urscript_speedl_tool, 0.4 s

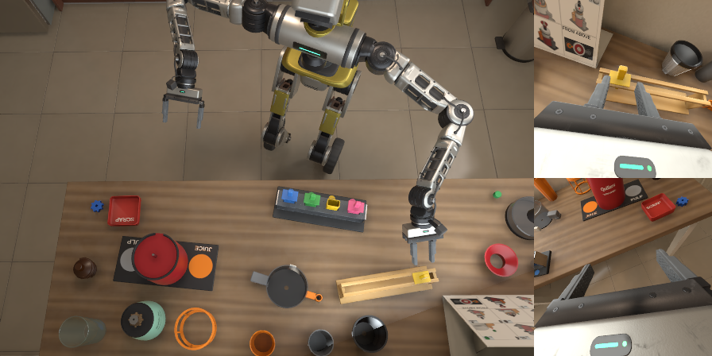R -311 1297 669, -16 62 -77, -98 0 20, 110. L 475 1336 202, 12 59 -80, -99 0 -15, 44. Base. Camera 2288, -1 94 34, 100 1 0

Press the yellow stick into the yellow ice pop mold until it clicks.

speedl(in_tool([0.000, 0.000, 0.000, 0.00, 0.00, 0.00]), a=5) # right
rq_move(0) # right
speedl(in_tool([0.003, -0.001, 0.044, 0.00, 0.00, 0.00]), a=5) # left
rq_move(153) # left
set_base([0.000, 0.000, 0.000])
